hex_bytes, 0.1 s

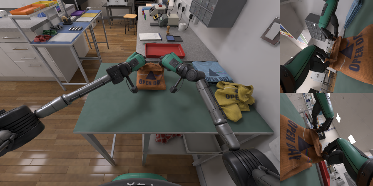R 134 372 550, -6 63 78, -72 -57 40, 0, tips 17 44 123, 23 58 126, 4 55 125, -12 50 122, -28 52 110. L 1 370 546, 7 63 77, -77 53 -36, 1, tips 16 -45 121, 22 -61 125, 4 -60 124, -12 -56 122, -28 -58 109. Base. Head 0 45. Camera 1376, 0 74 67, 100 0 0

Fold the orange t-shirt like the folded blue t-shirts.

7FF7FE829800800800FFF8008008008008008008008008008008008008008008007FF802829800800800FEB800800800800800800800800800800800800800800800800800800800800
